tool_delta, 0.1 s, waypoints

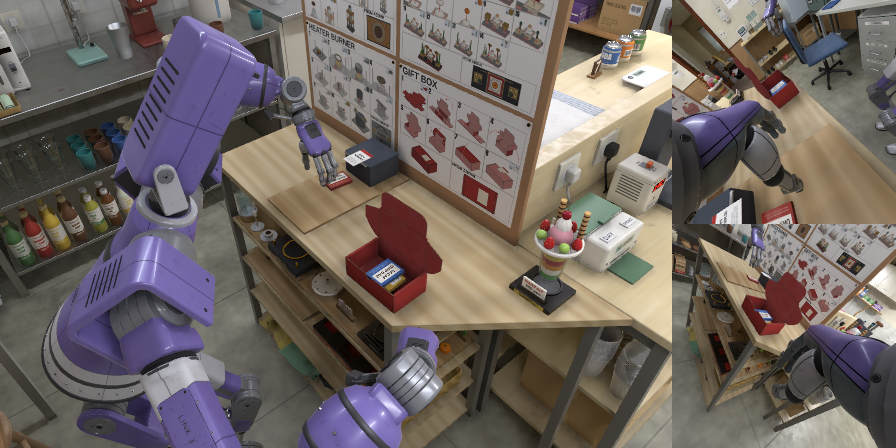R 83 813 534, 5 99 16, 26 -17 95, 25, tips 15 27 124, 24 67 126, 7 67 126, -10 40 66. L -104 828 1161, 1 100 -1, -55 1 84, 76, tips 15 -1 125, 21 -92 125, 4 -92 125, -12 -93 121. Base. Camera 1800, -4 66 75, 100 6 0

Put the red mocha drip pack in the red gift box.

R500500500500500500500t500500501r500500500 L454529504499501499501t500500500i500500500m500500500r500500501 B500500500
